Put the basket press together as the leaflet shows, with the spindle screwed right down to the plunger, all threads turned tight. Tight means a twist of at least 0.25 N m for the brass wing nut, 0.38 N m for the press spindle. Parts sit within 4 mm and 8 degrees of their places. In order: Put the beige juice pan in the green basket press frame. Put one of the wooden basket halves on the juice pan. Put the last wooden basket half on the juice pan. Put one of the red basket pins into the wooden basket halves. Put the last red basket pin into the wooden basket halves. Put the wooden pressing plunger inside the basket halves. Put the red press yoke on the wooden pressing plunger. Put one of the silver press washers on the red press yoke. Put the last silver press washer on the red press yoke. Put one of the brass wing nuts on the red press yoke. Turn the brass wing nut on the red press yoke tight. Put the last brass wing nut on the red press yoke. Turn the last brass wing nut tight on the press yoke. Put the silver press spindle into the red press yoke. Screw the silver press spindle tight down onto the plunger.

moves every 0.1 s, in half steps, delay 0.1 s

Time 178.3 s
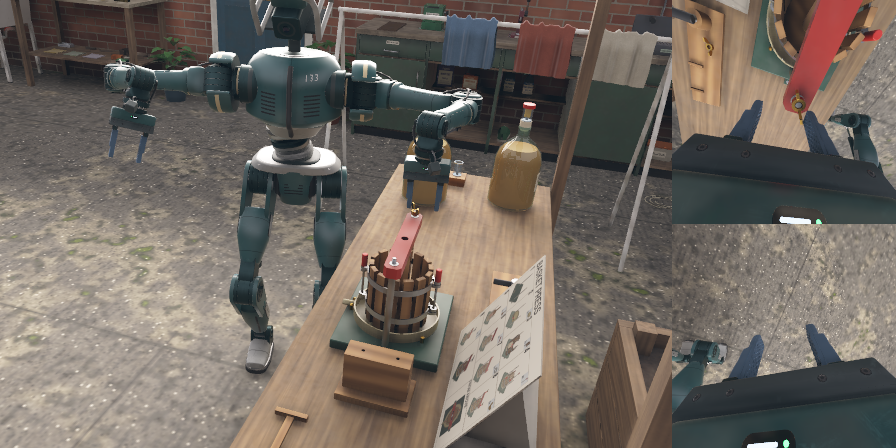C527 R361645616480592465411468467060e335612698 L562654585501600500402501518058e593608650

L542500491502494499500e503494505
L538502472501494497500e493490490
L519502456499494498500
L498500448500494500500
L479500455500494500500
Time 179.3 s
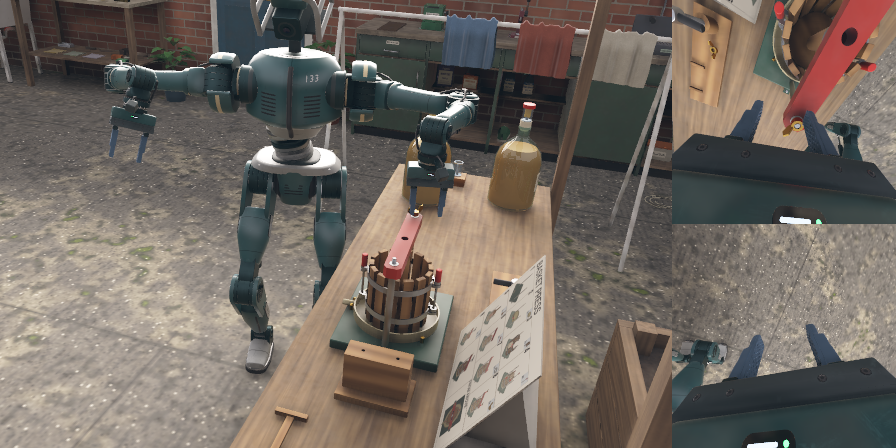C527 R362645616480591465411468467060e335612698 L561655576501600500400501507057e589606644

L503500554501494502500
L523500549500494500500
L538500531502494499500
L545502508503494501500
L541502483503494501500
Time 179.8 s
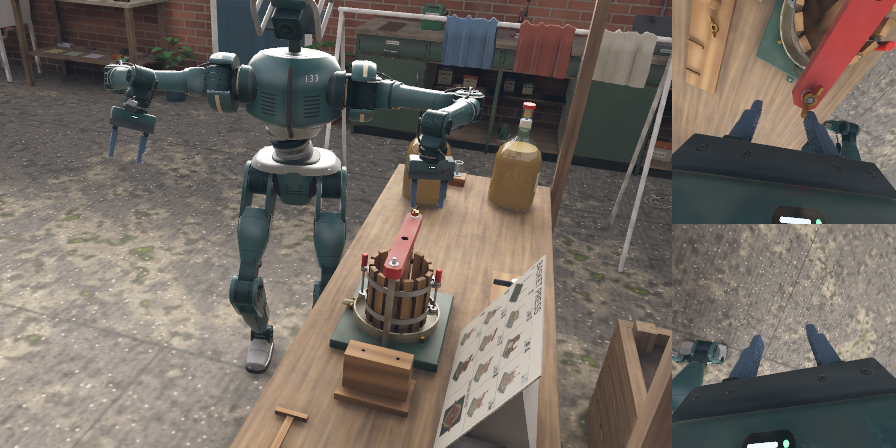C527 R361645616480591465411468467060e335612698 L565655587500600500400500501059e595607654

L532500463500494500500
L513500452499494498500
L494500448499494498500
L474502459499494498500
L461502478499494498500
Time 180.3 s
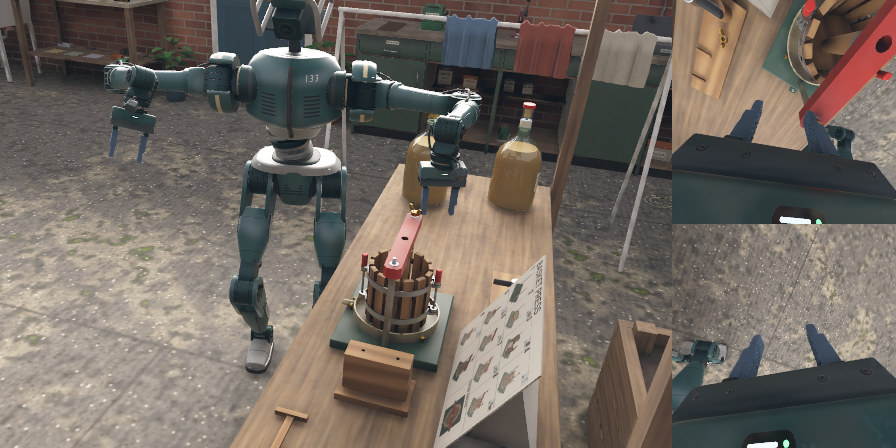C527 R361645616480591465411468467060e335612698 L569655577500600501400500496057e592607648

L458500504498494501500
L461500525498494501500
L473500541498494501500
L489500552500496500500
L509500553503496501500
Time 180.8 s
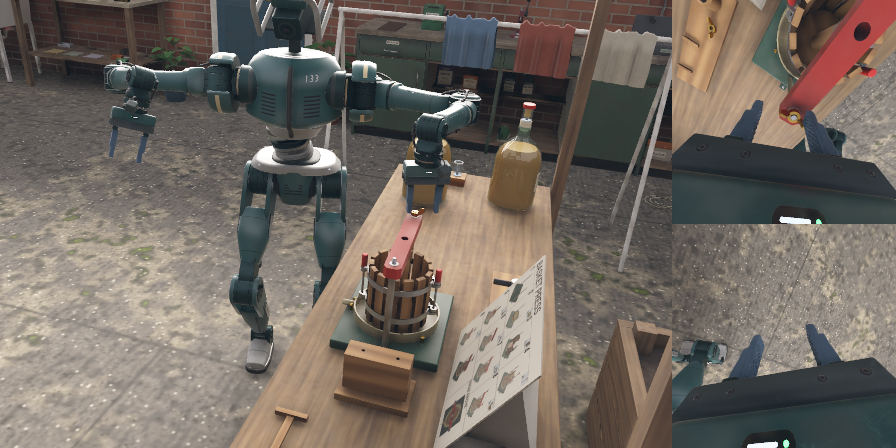C527 R361645616480592465411468467060e335612698 L560655581500600499400500490058e592607647

L527500545503494501500
L539500522500494500500
L545502497500494500500e507492515
L541502474500494500500e497492493
L529500458500494500500
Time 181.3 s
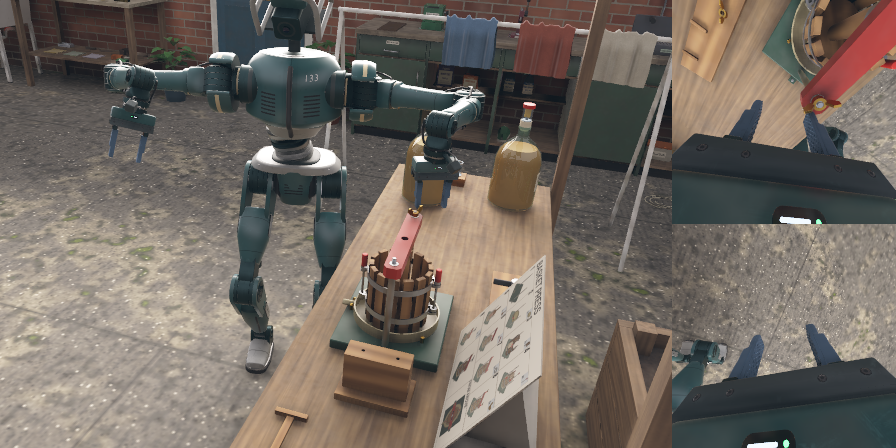C527 R361645616480591465411468467060e335612698 L568655587500600500401500485058e596607656

L508500450499494498500
L488500450499494498500
L469502466499494498500
L457502487500494500500
L457500511500494500500
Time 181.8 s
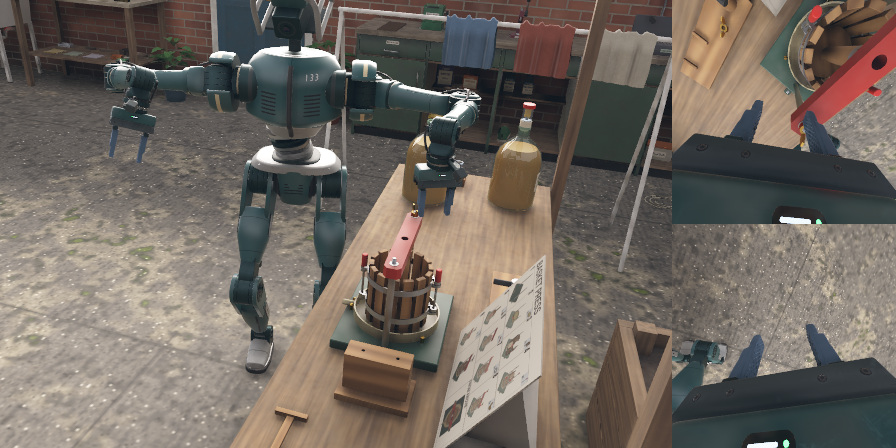C527 R361645616480591465411468467060e335611698 L566655577500600500402501480057e591607647

L461500531500494500500
L475500547498494501500
L492500554500494500500
L494502525500496500500
L483504477500498500478
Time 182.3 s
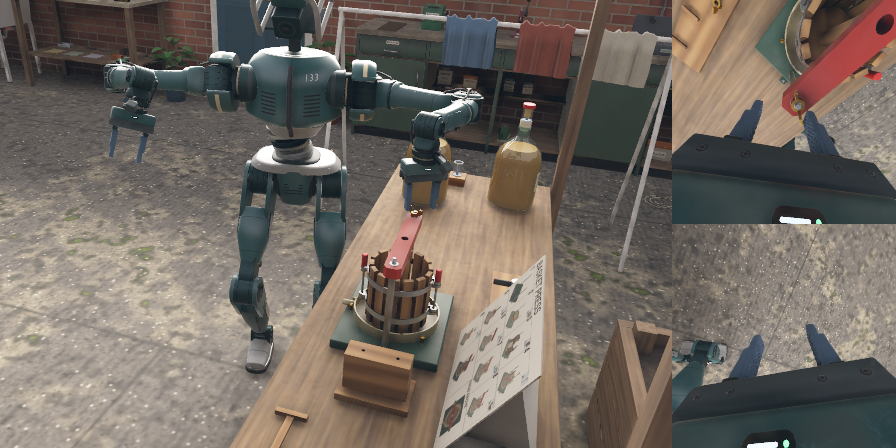C527 R361645616480591465411468467060e335611698 L560655586501600500403501474058e594607651

L481508463
L489510481
L499508498
hold
hold
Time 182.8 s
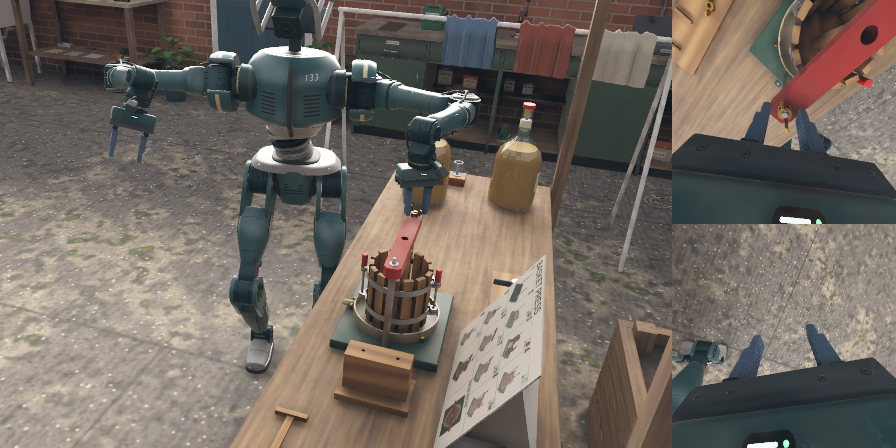C527 R361645616480591465411468467060e335611698 L557657581501600500403501474036e591608647

hold
hold
hold
L500500500500500500464
hold
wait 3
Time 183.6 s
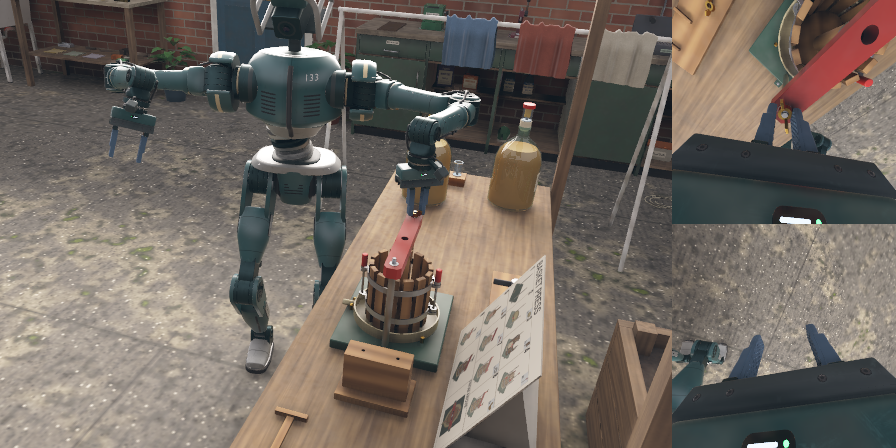C527 R361645616480591465411468467060e335611698 L556657581500600500403500474018e591608647

hold
L502500499500512500500
L502500499503546501500
L503500501503578501500
L504500500500592500500e501494502
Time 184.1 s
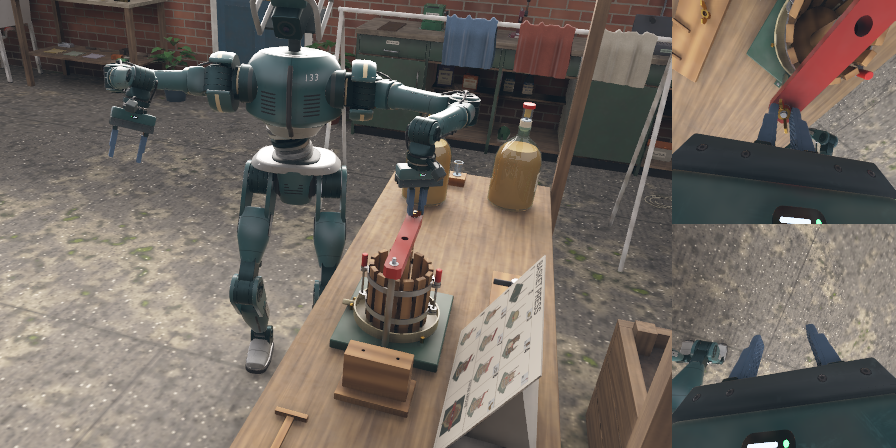C527 R361645616480591465411468467060e335611698 L556657581500600500401500489017e591608647

L504500500500592500500
L504500500503592501500
L504500500503588501500
L504500500500570500500
L504500500500554500500
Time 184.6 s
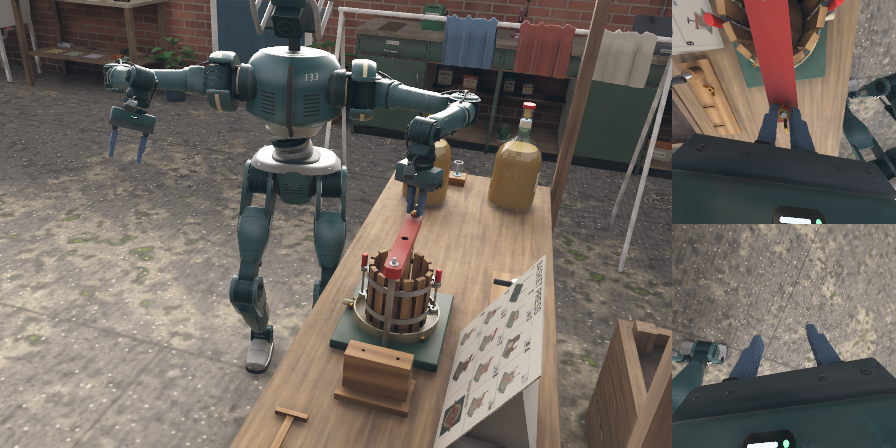C527 R361645616480592465411468467060e335611698 L556657581500600501426499567017e591608647

L504500498502550499500
L504500498500548500500
L504500498500548500500
L504500498500546500500
L504500498500534500500
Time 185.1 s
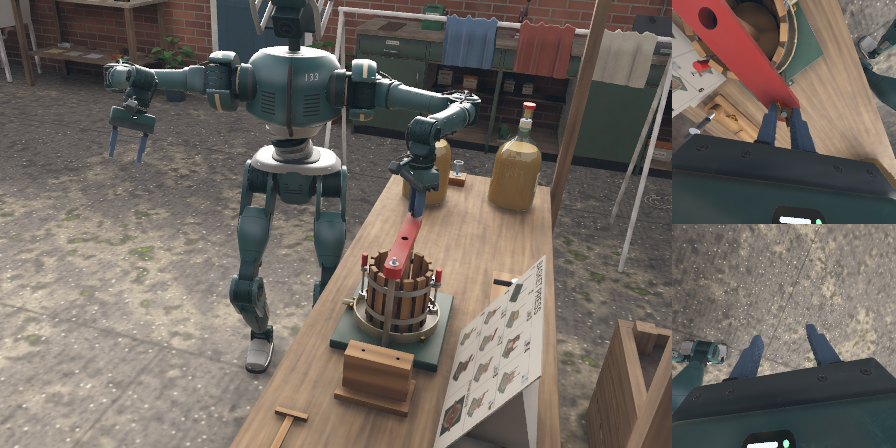C527 R361645616480591465411468467060e335611698 L556657581500600501463499593018e591608647

L504500498499524498500
L500500500500500500500
hold
hold
hold
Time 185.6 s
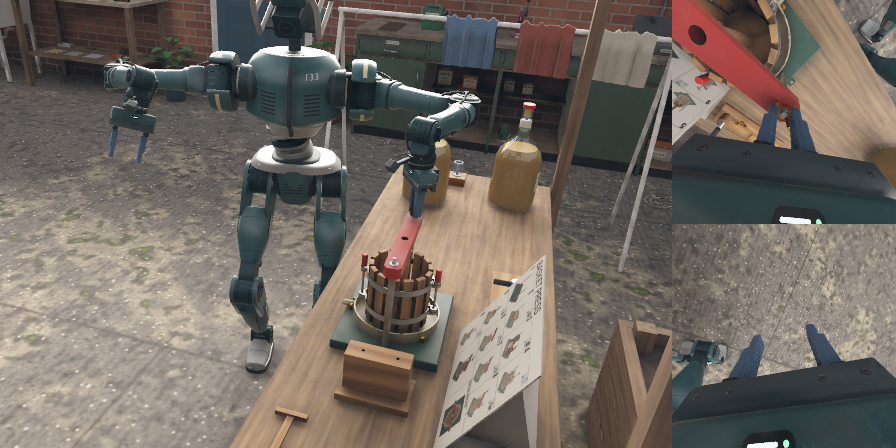C527 R361645616480591465411468467060e335611698 L556657581500600501474499597018e591608647

hold
L502500499500500500522
hold
hold
hold
hold
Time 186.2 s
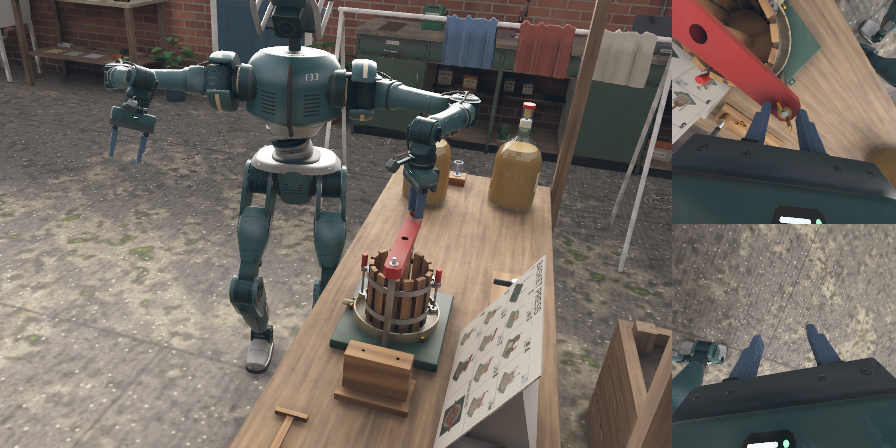C527 R361645616480591465411468467060e335611698 L557657581500600500474499597039e591608647

hold
Re500514496 L500464500e497500497
L500432500500500500494
L500436500
L497460499
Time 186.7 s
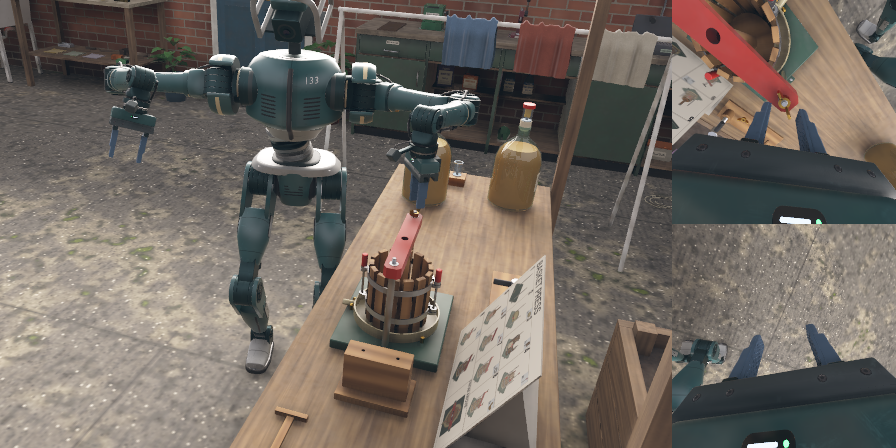C527 R361645616480591465411468467060e335613698 L557648581499600500474500597034e591608646

L500484500
hold
hold
hold
B504499500
B515496501
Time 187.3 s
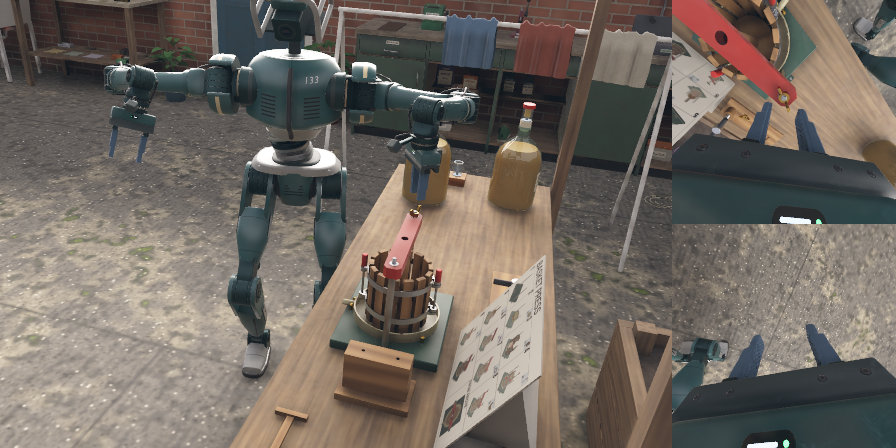C527 R361645616480591465411468467060e335613698 L557645581499600501474499597034e590606646

B530491501
B543488501
B549486501
B548486502
B540488502
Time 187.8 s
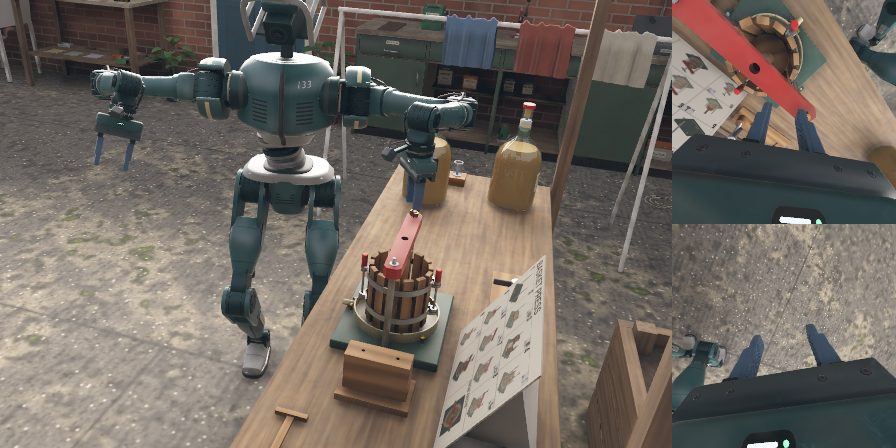C527 R356645599480591465411468467060e329613681 L551645565499600501474499596034e585606629

B527493501
hold
L502498504
hold
hold
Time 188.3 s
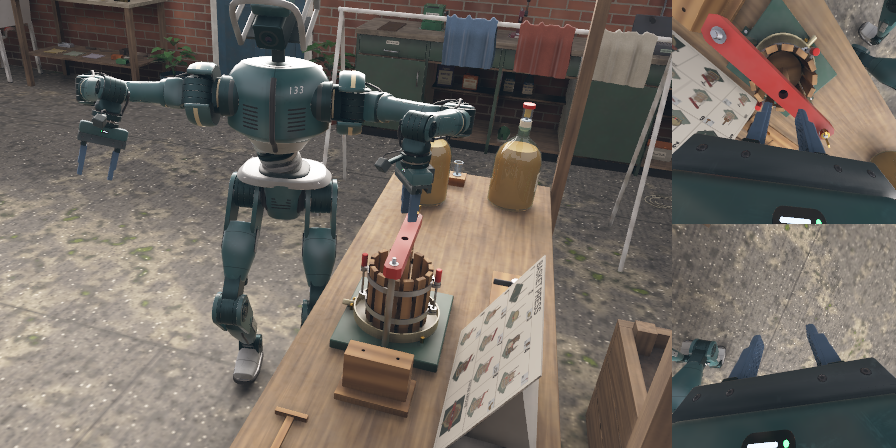C527 R353645586480592465411468467060e325613668 L548645553499600501473499596034e581606617

hold
hold
hold
L520510504499490503500
L542520509498480505500
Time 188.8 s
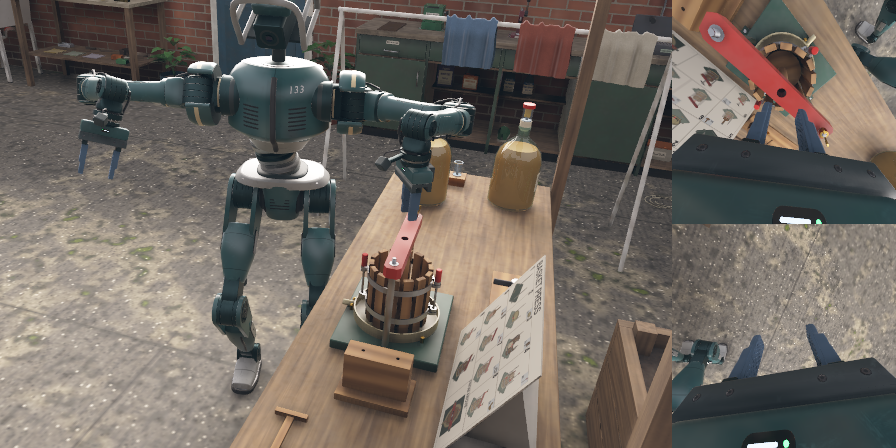C527 R353645587480591465411468467060e326613668 L548645553499600500473499596034e581606618

L561526513497474508500
L568530515495468509500
L570532514495466509500
L572532513495468509500
L572532513493466510500
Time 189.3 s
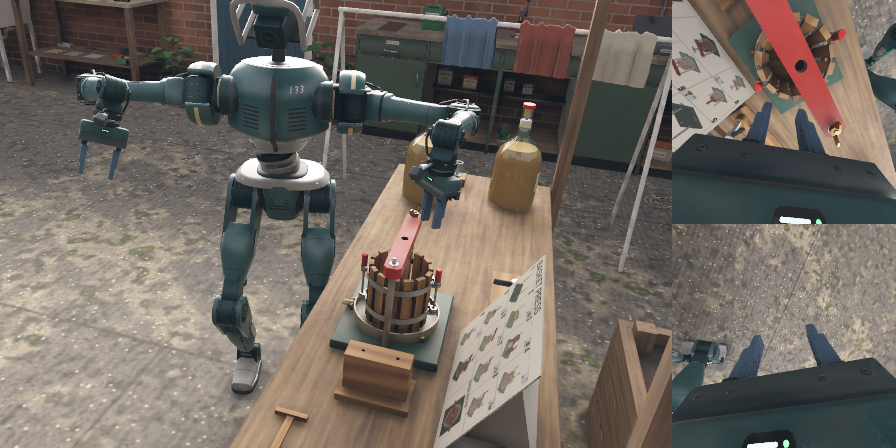C527 R353645587480591465411468467060e325613668 L564652556493600496450499586034e588610629

L573532515493466508500
L573532515493468508500
L572530513492468506500
L574532512492466506500
L572534513492466506500
